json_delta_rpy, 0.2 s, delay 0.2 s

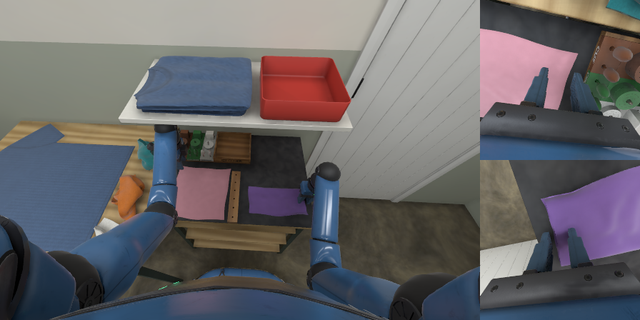R 461 -255 18, 0 8 -100, 0 100 8, 28. L 588 296 72, 0 0 -100, 100 0 0, 38. Head 3 54. Camera 103 4 794, 58 3 -81, 5 -100 0

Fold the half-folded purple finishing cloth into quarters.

{"right": {"position": {"x": 0.0, "y": -0.1, "z": -2.5}, "grip": 0.30}, "left": {"grip": 0.41}}
